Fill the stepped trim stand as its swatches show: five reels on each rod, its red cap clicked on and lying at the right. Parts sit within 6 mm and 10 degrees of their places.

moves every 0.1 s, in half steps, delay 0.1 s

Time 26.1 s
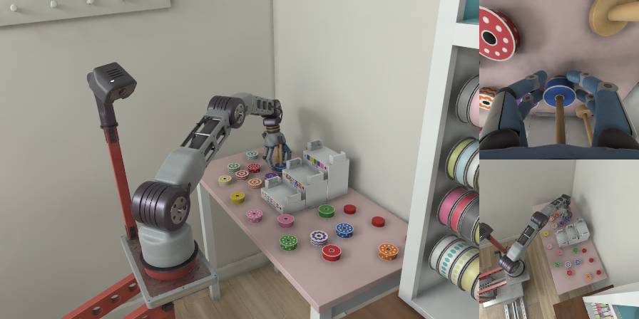C526 R533705656509598483585501553043t518468646i518527646m482537646r482464646e486616585

Rm500504500r500496500
hold
R500492500
R500472500
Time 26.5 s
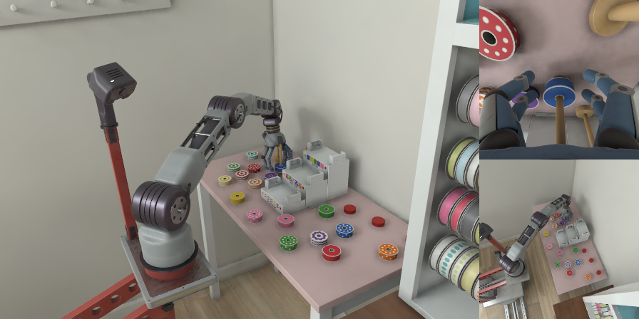C526 R533705656509598483585501553075t518454646i518546646m482547647r482454647e486616585

R498446500502498500500
R498416498502494500500
R496396492502488502500
R493388482502482504500
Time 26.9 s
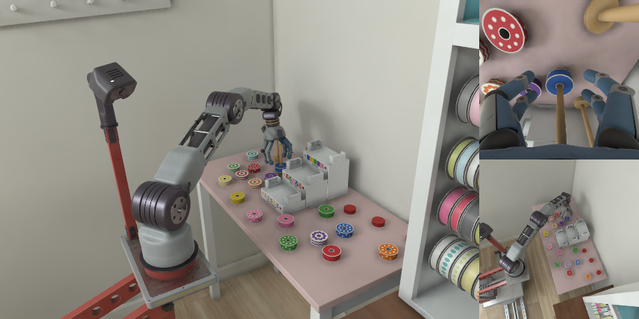C526 R532692655510598485583500555076t518454646i518546646m482547647r482454647e484606582

R484398467504476504500
R471420443504474504500
R456444422504472504500
R443474411502470506500
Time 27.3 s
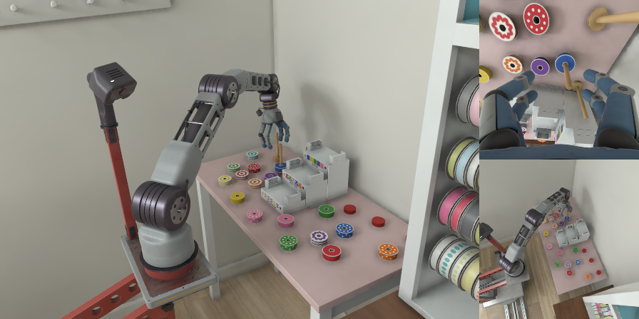C526 R528673647510599490573500569076t518454646i518546646m482547647r482454647e478584569

R435498409502470506500
R431516410502468506500
R429524412504468506500
R429532414502468508500
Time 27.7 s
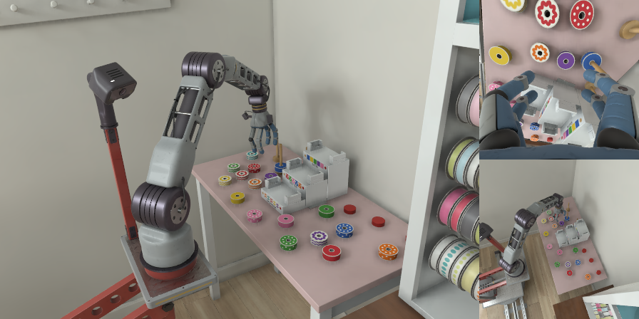C526 R516672630508599494558500582076t518454646i518546646m482547647r482454647e472570557

R431538416502468508500
R432544420500470508500
R434550421500470508500
R438558425500472508500
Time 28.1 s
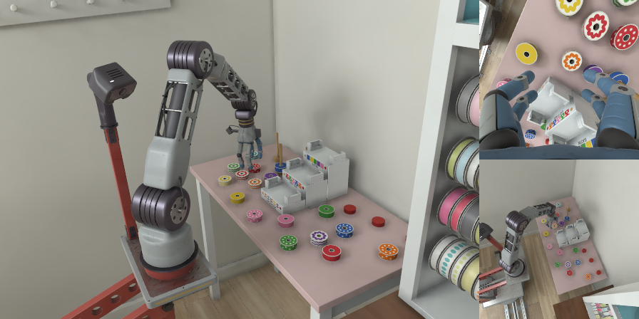C526 R502679613505600498537500593076t518454646i518546646m482547647r482454647e465560546

R444566435502474506500
R459580452500478504500
R474580471500482504500
R489562487500490504500
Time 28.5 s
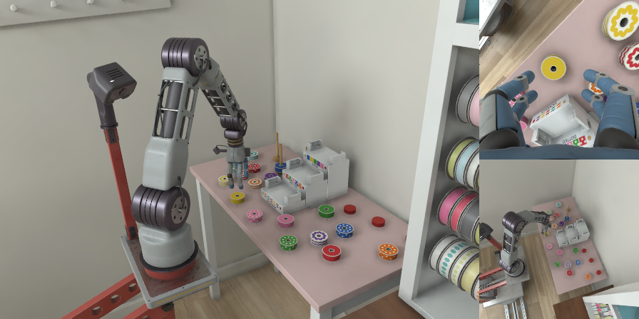C526 R490693599501600499519500598076t518454646i518546646m482547647r482454647e463559544

R496536494500496502500
R500516498
R500504500
hold
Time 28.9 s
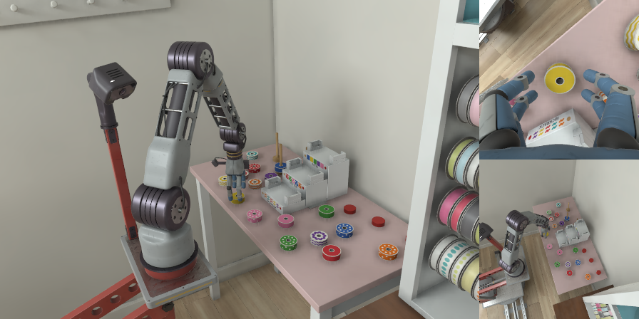C526 R488703597499600499514501599076t518454646i518546646m482547647r482454647e465562548

hold
R500516502t500503500i500497500m500497500r500503500
R500532502t500507500i500493500m500494500r500506500
R500532502t500510500i500490500m500491500r500510500
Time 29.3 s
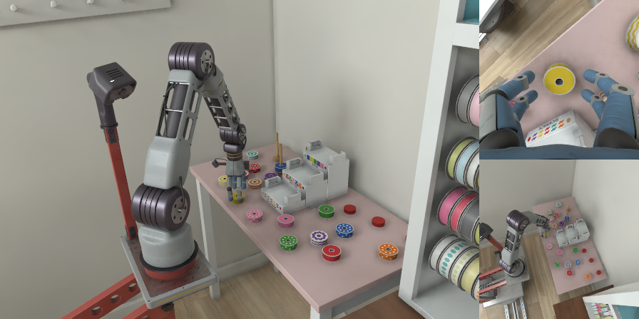C526 R489705598499600499514501599073t518456646i518545646m482545647r482455647e466563549

R498520500t500511500i500488500m500489500r500511500
Rt500511500i500488500m500488500r500512500
Rt500511500i500488500m500488500r500512500
Rt500505500i500495500m500489500r500510500
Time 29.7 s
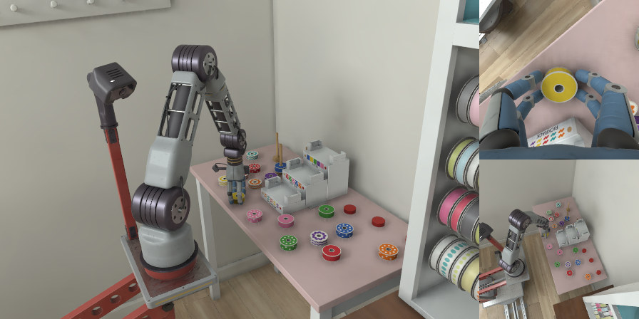C526 R488709598499600499514501599044t518471647i518530646m482532647r482469647e467565552

R502498500t500505500i500496500m500495500r500505500
R502482502t500504499i500495499m500495499r500505499
R506462506500498500500t500509497i500487497m500488496r500512496
R519444525500490500500t500514495i500480494m500480493r500520493
